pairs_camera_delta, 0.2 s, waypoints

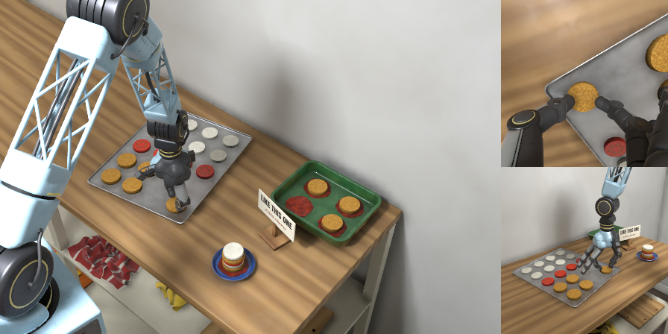R -208 86 1757, -1 70 71, -47 -63 61, 32, tips 0 -28 175, 30 118 162, 0 27 178, -30 118 162. Base. Camera 2195, 1 -71 -70

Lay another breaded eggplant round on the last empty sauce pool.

position x=+2 y=-8 z=-8 rotation rx=+0.0 ry=-0.2 rz=-0.2 grip=-16 thumb thumb_x=+0 thumb_y=+2 thumb_z=+0 index index_x=+0 index_y=-8 index_z=+6 middle middle_x=+0 middle_y=-6 middle_z=-1 ring ring_x=+0 ring_y=-8 ring_z=+6 | base forward=+0 left=+0 turn_left=+0.0
